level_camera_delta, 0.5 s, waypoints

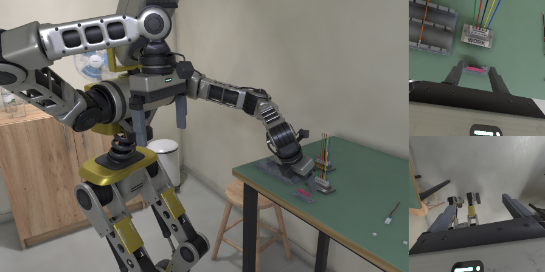R -91 220 627, 0 100 0, -57 0 -82, 110. L 287 487 867, 43 86 26, 53 0 -85, 57. Base. Camera 534, -1 35 94, 100 3 0

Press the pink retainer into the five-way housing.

R500500500 L500516500500500501500 B500500500
